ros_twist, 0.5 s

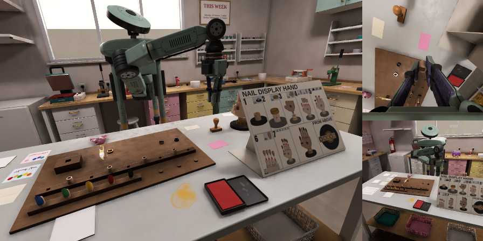R 686 222 224, -2 -1 -100, 93 36 -2, 15. Base. Camera 1282 -126 378, -89 31 -34, 34 94 -6

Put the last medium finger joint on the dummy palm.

twist: {linear: {x: -0.076, y: 0.216, z: 0.052}, angular: {x: 0.01, y: -0.01, z: 0.03}}
gripper: {position: 0.000}
cmd_vel: {linear: {x: 0.000, y: 0.000}, angular: {z: 0.000}}
